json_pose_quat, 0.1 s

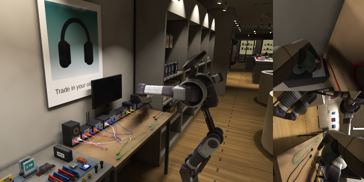R 417 -342 138, 61 44 -66, -50 86 12, 16, tips 21 33 153, 23 84 155, 9 54 92. L 809 -334 59, 75 -7 -65, -2 99 -12, 0, tips 19 -44 153, 24 -71 155, 9 -56 78. Base. Camera -318 1760 835, 49 -84 -24, -86 -50 1
{"right": {"position": [0.417, -0.342, 0.138], "rotation": [0.379, -0.214, 0.886, 0.157], "gripper": 0.016, "thumb": [0.021, 0.033, 0.153], "index": [0.023, 0.084, 0.155], "middle": [0.009, 0.054, 0.092]}, "left": {"position": [0.809, -0.334, 0.059], "rotation": [0.414, -0.033, 0.908, -0.052], "gripper": 0.000, "thumb": [0.019, -0.044, 0.153], "index": [0.024, -0.071, 0.155], "middle": [0.009, -0.056, 0.078]}, "base": [0.000, 0.000, 0.000]}

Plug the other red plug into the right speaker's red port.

{"right": {"position": [0.417, -0.342, 0.137], "thumb": [0.021, 0.032, 0.153], "middle": [0.009, 0.054, 0.093]}, "left": {"position": [0.810, -0.335, 0.059], "thumb": [0.022, -0.054, 0.151], "index": [0.025, -0.062, 0.153]}}
